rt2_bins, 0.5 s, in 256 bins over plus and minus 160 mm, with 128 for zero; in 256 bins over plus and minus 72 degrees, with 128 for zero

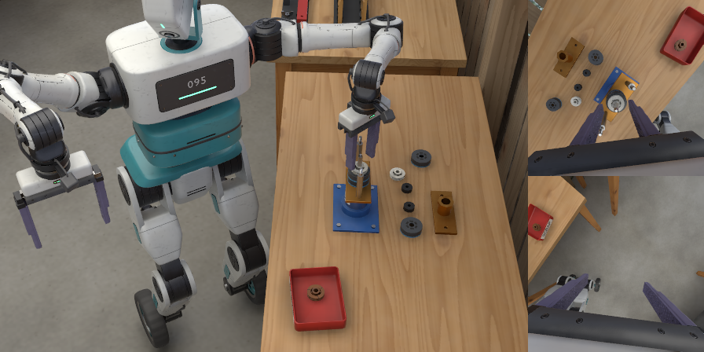R 472 -407 1193, 0 0 -100, 0 -100 0, 128. L 408 318 1007, 0 0 -100, 21 -98 0, 58. Camera 1532 -491 2301, -64 31 -70, 45 89 -2

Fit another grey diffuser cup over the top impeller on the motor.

0 128 128 128 128 128 128 0 116 173 149 128 128 128 112
